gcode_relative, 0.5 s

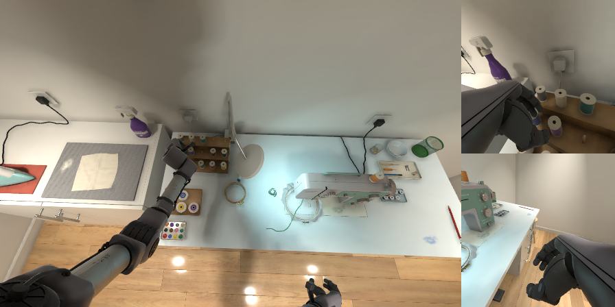R 251 -313 889, 41 11 -91, 23 -97 -1, 33, tips 15 22 124, 23 71 126, 5 70 125, -11 40 66, -27 38 59. L 560 407 879, 30 -16 -94, -44 -90 1, 32, tips 15 -23 124, 23 -71 125, 5 -71 125, -11 -40 66, -27 -38 59. Base. Head 22 63. Camera 219 24 1737, 42 17 -89, 38 -93 0

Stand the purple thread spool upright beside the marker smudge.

T2 G91 G1 X20.2 Y-9.9 Z-4.8 A0.1 B-0.4 C0.0 S32.0
